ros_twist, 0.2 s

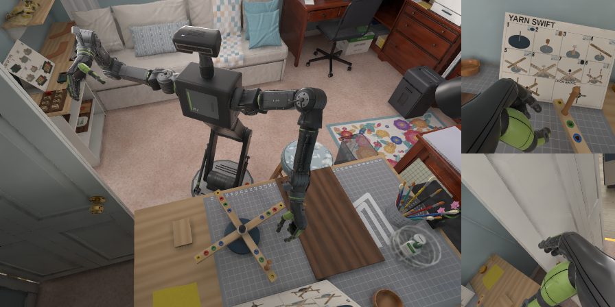R 371 -336 1386, 40 77 -49, 84 -52 -13, 96, tips 15 -12 123, 21 106 124, 4 106 125, -13 107 122, -28 104 102. L 502 531 1040, 60 -37 -71, -54 -84 -2, 15, tips 15 -25 124, 15 -68 126, 7 -43 73, -10 -40 66, -21 -39 59. Base. Camera 854 493 1970, -54 -26 -80, -39 92 -3

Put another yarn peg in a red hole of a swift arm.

right_twist: {linear: {x: 0.000, y: 0.000, z: 0.000}, angular: {x: 0.00, y: 0.00, z: 0.00}}
right_gripper: {position: 0.096}
right_thumb: {thumb_x: 0.000, thumb_y: 0.000, thumb_z: 0.000}
right_index: {index_x: 0.000, index_y: 0.000, index_z: 0.000}
right_middle: {middle_x: 0.000, middle_y: 0.000, middle_z: 0.000}
right_ring: {ring_x: 0.000, ring_y: 0.000, ring_z: 0.000}
right_little: {little_x: 0.000, little_y: 0.000, little_z: 0.000}
left_twist: {linear: {x: -0.232, y: 0.005, z: 0.002}, angular: {x: 0.04, y: 0.05, z: -0.01}}
left_gripper: {position: 0.016}
left_thumb: {thumb_x: 0.000, thumb_y: 0.000, thumb_z: 0.000}
left_index: {index_x: 0.000, index_y: 0.000, index_z: 0.000}
left_middle: {middle_x: -0.005, middle_y: -0.004, middle_z: 0.007}
left_ring: {ring_x: 0.000, ring_y: 0.000, ring_z: 0.000}
left_little: {little_x: 0.000, little_y: 0.000, little_z: 0.000}
cmd_vel: {linear: {x: 0.000, y: 0.000}, angular: {z: 0.00}}
